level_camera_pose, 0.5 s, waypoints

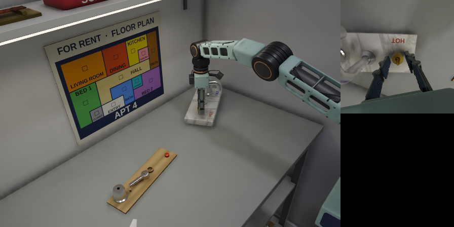R 100 690 1032, 1 100 0, 0 0 -100, 46. Base. Camera 757, -4 57 82, 100 6 0
R525673508501600500500500400046 B500500500

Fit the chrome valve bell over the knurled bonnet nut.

R525663508501600500501500400046
